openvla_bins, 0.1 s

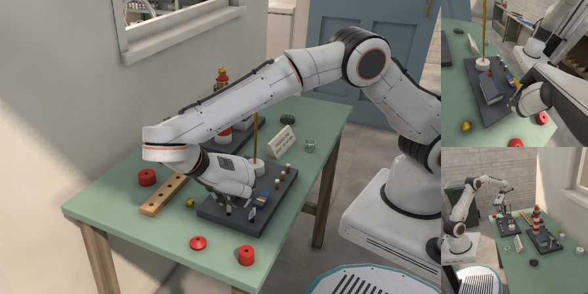R 23 133 927, 1 68 73, 98 -15 14, 0, tips 22 52 177, 23 80 178, 9 64 89, -14 61 80, -31 60 72. Base. Camera 666, -2 -86 -51

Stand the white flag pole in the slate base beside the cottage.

128 130 129 127 125 125 0 128 128 128 128 128 128 128 128 128 128 128 128 128 128 128 128 128 128
